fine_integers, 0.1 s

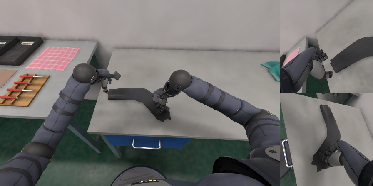R 405 -181 855, -29 -14 -95, 85 42 -32, 0, tips 16 40 125, 22 52 126, 7 50 125, -13 47 122, -28 49 109. L 564 62 899, 3 -1 -100, -97 24 -3, 46, tips 15 -16 124, 21 -77 125, 4 -78 126, -12 -78 122, -28 -80 110. Base. Head -12 52. Camera 124 -16 1374, 60 -13 -79, -21 -98 0
40533,-18103,85484,-15448,-25013,4103,0,1567,4036,12479,2203,5154,12605,705,5017,12506,-1273,4711,12206,-2791,4930,10874,56358,6185,89897,-19313,24547,-390,4631,1511,-1618,12444,2066,-7746,12546,418,-7752,12558,-1244,-7781,12176,-2772,-7999,10955,0,0,0,-2086,9066

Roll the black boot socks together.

41539,-17609,85638,-15030,-24330,5404,0,2171,8533,9647,1793,2371,11076,500,3811,11858,-1273,4707,12207,-2782,4927,10875,56338,6176,89884,-19315,24556,-393,4648,1531,-1566,12447,2062,-7740,12548,404,-7823,12525,-1241,-7787,12172,-2768,-8017,10953,-2,0,5,-2070,9062
